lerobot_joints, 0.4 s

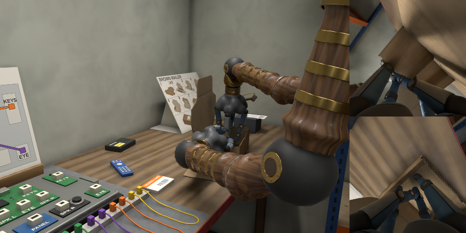R joints -46 32 61 84 -33 -90 -136, 727 -220 55, 14 -13 -98, -47 87 -18, 0, tips 0 26 159, 32 5 190, -1 33 188, -33 -3 190. L joints 71 11 -92 80 98 -47 -96, 639 -70 70, 40 -91 -15, -5 14 -99, 0, tips 0 -28 161, 30 -6 189, -1 -36 190, -30 -3 188. Torso joints 445. Base. Camera -68 725 401, 76 -62 -22, -63 -78 1
{"right_j1.pos": -45.5, "right_j2.pos": 32.4, "right_j3.pos": 61.3, "right_j4.pos": 84.5, "right_j5.pos": -33.0, "right_j6.pos": -90.0, "right_j7.pos": -136.0, "right_grip.pos": 0, "right_thumb_x.pos": 0.0, "right_thumb_y.pos": 26.1, "right_thumb_z.pos": 159.4, "right_index_x.pos": 32.2, "right_index_y.pos": 4.9, "right_index_z.pos": 189.8, "right_middle_x.pos": -0.9, "right_middle_y.pos": 32.7, "right_middle_z.pos": 188.0, "right_ring_x.pos": -33.3, "right_ring_y.pos": -3.1, "right_ring_z.pos": 190.5, "left_j1.pos": 71.1, "left_j2.pos": 10.7, "left_j3.pos": -91.6, "left_j4.pos": 80.2, "left_j5.pos": 98.4, "left_j6.pos": -47.1, "left_j7.pos": -96.5, "left_grip.pos": 0, "left_thumb_x.pos": 0.0, "left_thumb_y.pos": -27.6, "left_thumb_z.pos": 160.9, "left_index_x.pos": 30.3, "left_index_y.pos": -5.6, "left_index_z.pos": 188.7, "left_middle_x.pos": -0.9, "left_middle_y.pos": -36.4, "left_middle_z.pos": 190.2, "left_ring_x.pos": -29.9, "left_ring_y.pos": -3.5, "left_ring_z.pos": 188.2, "t1.pos": 445.4, "forward.pos": 0.0, "left.pos": 0.0, "turn_left.pos": 0.0}

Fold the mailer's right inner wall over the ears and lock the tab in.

{"right_j1.pos": -51.4, "right_j2.pos": 27.8, "right_j3.pos": 69.0, "right_j4.pos": 93.2, "right_j5.pos": -18.5, "right_j6.pos": -84.1, "right_j7.pos": -133.3, "right_grip.pos": 0, "right_thumb_x.pos": 0.0, "right_thumb_y.pos": 28.0, "right_thumb_z.pos": 159.2, "right_index_x.pos": 32.7, "right_index_y.pos": 5.2, "right_index_z.pos": 189.7, "right_middle_x.pos": -1.0, "right_middle_y.pos": 30.0, "right_middle_z.pos": 187.5, "right_ring_x.pos": -43.2, "right_ring_y.pos": -0.3, "right_ring_z.pos": 189.5, "left_j1.pos": 67.9, "left_j2.pos": 9.3, "left_j3.pos": -86.9, "left_j4.pos": 75.7, "left_j5.pos": 104.2, "left_j6.pos": -49.5, "left_j7.pos": -103.7, "left_grip.pos": 0, "left_thumb_x.pos": 0.0, "left_thumb_y.pos": -30.0, "left_thumb_z.pos": 159.2, "left_index_x.pos": 34.7, "left_index_y.pos": 6.1, "left_index_z.pos": 189.6, "left_middle_x.pos": -0.9, "left_middle_y.pos": -34.4, "left_middle_z.pos": 190.0, "left_ring_x.pos": -38.1, "left_ring_y.pos": 22.7, "left_ring_z.pos": 188.9, "t1.pos": 444.0, "forward.pos": 0.0, "left.pos": 0.2, "turn_left.pos": 0.0}
